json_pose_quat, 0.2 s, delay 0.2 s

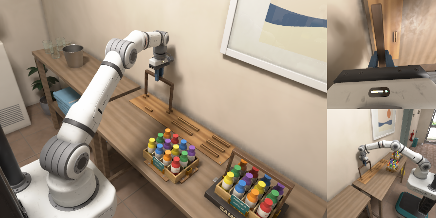R 713 290 179, 1 0 -100, -100 -1 -1, 19. Base. Camera -86 -542 793, 58 57 -58, 73 -69 6
{"arm": {"position": [0.713, 0.290, 0.179], "rotation": [0.003, -0.712, 0.702, -0.002], "gripper": 0.019}, "base": [0.000, 0.000, 0.000]}

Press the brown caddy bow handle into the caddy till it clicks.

{"arm": {"position": [0.671, 0.229, 0.215], "rotation": [0.004, -0.712, 0.702, -0.002], "gripper": 0.000}}
